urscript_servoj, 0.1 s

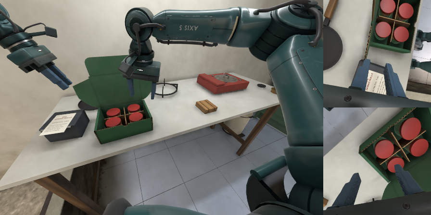R joints 126 27 -104 94 -67 84 -92, 472 -79 181, 19 5 -98, 39 91 12, 66. L joints 108 29 -82 54 -66 102 -56, 570 177 218, -1 -38 -93, -100 -1 1, 28. Torso joints 250. Base. Head -19 36. Camera 112 -29 374, 77 -27 -58, -33 -94 0
servoj([2.1916, 0.4667, -1.8101, 1.6421, -1.1703, 1.4640, -1.6093]) # right
rq_move(101) # right
servoj([1.8873, 0.5104, -1.4389, 0.9467, -1.1499, 1.7738, -0.9808]) # left
rq_move(190) # left
set_torso([0.250])
set_base([0.000, 0.000, 0.0000])
set_head([-0.3358, 0.6210])

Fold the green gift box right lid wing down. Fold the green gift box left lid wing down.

servoj([2.1885, 0.5135, -1.8077, 1.5613, -1.0733, 1.5145, -1.4592]) # right
servoj([1.8817, 0.4071, -1.4502, 0.7304, -1.1818, 1.7898, -1.1018]) # left
